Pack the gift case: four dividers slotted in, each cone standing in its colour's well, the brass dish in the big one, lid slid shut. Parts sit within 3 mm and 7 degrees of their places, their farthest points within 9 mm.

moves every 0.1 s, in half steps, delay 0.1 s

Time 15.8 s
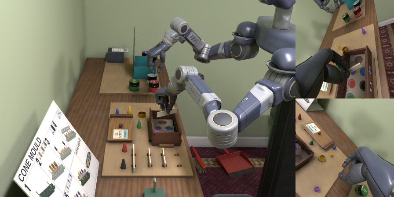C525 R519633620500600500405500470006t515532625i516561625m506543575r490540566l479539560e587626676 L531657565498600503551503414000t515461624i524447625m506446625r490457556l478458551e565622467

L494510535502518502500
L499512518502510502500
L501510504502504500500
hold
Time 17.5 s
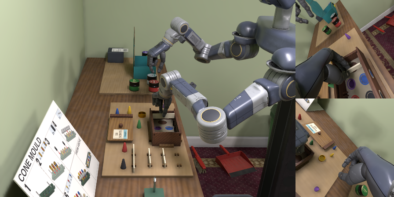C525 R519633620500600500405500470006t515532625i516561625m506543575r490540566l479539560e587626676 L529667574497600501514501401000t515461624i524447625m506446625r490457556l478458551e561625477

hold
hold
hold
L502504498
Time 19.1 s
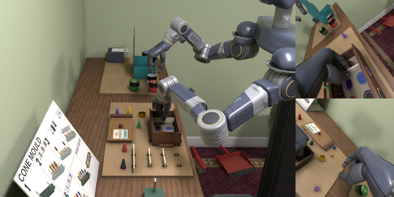C525 R519633620500600500405500470006t515532625i516561625m506543575r490540566l479539560e587626676 L529673574498600502511502401000t515461624i523448625m507446625r490457556l478458551e562628477

L502520498
L502516498
L502512498m499509495
L502508498
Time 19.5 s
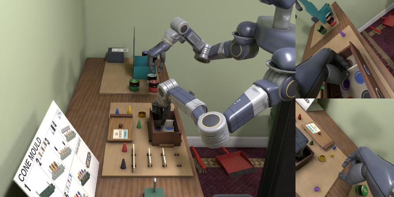C525 R519633620500600500405500470006t515532625i516561625m506543575r490540566l479539560e587626676 L529676574498600502511502401000t515461624i523448625m507447625r490457556l478458551e562630477

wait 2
Lt502491497i499505498m499504498
Lt500499500i500499500m500500501
Lt500501500i500498500m500499500
Lt500503500i500497500m500497500
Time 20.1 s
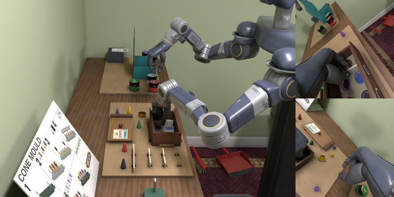C525 R519633620500600500405500470006t515532625i516561625m506543575r490540566l479539560e587626676 L529676574498600502511502401001t515462624i523446625m507446626r490457556l478458551e563630477

Lt500504500i500497500m500496499
Lt500506500i500493500m500493500r500501502l500501501
Lt500504500r500500504l501502505
Li501496500m499497500r500501504l501501504
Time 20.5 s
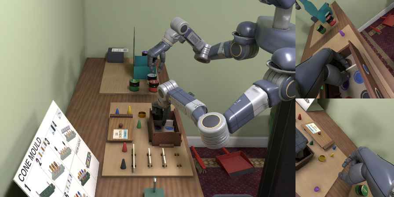C525 R519633620500600500405500470006t515532625i516561625m506543575r490540566l479539560e587626676 L529677574498600502511502401011t514467624i523441625m507440625r490457557l478459551e563631477

Lr500503504l501502504
Lr500503504l500501504
L502488498r500501504
L502474498500498500500r500499503l500499503
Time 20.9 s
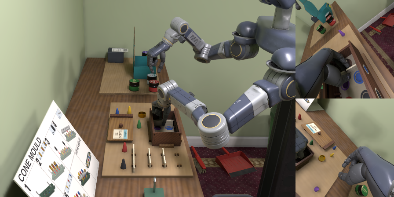C525 R519633620500600500405500470006t515532625i516561625m506543575r490540566l479539560e587626676 L529677574498600502511502401014t515468624i524439625m506438625r490460562l478461557e563631477

L501462492500488500500r500500502l501500502
L501456480500478500500r500500502e502476476
L500458465500470500500e508476465
L502466452500466500500e517482458
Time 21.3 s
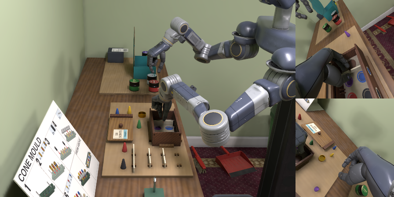C525 R519633620500600500405500470006t515532625i516561625m506543575r490540566l479539560e587626676 L529669571498600501522502403014t515468624i524439625m506438625r490460565l479461560e562627475

L501474443500464500500
L500480439500462498500
L498484439500462498500
L500488439500464500500
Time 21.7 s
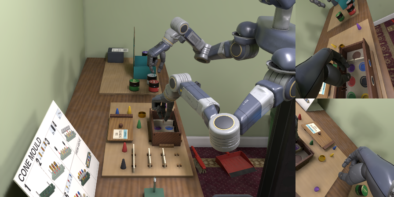C525 R519633620500600500405500470006t515532625i516561625m506543575r490540566l479539560e587626676 L528663559498600501549502413014t515468624i524439625m506438625r490460566l479461560e568625465

L500490437500464500500
L500492437500464498500e534496465
L498494437500464498500
L498496437498464500500
